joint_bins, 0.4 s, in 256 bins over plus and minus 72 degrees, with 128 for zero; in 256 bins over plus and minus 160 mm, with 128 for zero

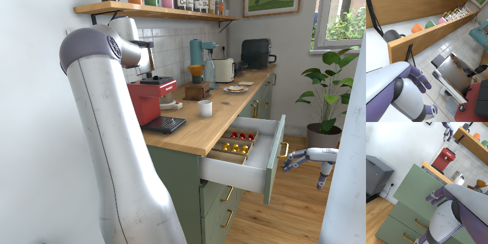R joints 39 33 109 64 53 -144, 412 -316 39, 23 34 -91, 56 72 41, 106, tips 16 -12 136, 28 115 137, 5 116 138, -18 116 134. L joints -8 29 74 -102 24 80, 751 283 480, 62 20 -76, -76 -7 -65, 38, tips 16 -24 137, 25 -78 138, 6 -79 138, -11 -30 88. Camera -178 201 550, 92 -14 -37, -17 -98 -7

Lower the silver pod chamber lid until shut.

128 128 128 129 128 127 255 128 128 128 128 128 128 128 128 128 128 128 128 127 138 115 119 131 131 92 128 128 128 128 128 128 128 128 128 128 128 128
